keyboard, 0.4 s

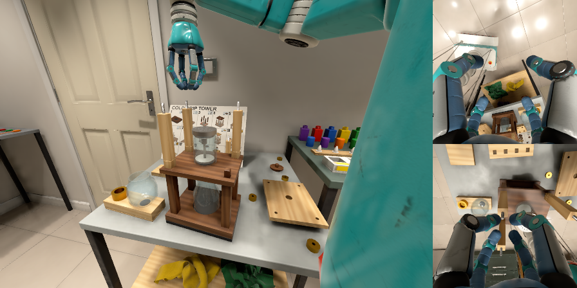R -74 -17 407, -1 100 -2, 51 -1 -86, 21, tips 0 -17 123, 17 0 123, 0 17 123, -17 0 123. L -382 -43 -189, 0 100 0, -98 0 -18, 77, tips 0 45 123, 45 0 123, 0 -46 123, -46 0 123. Base. Head -50 20. Camera 335, 0 34 94, 100 0 0

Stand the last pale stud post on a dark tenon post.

R> d57 f40 w69 e14
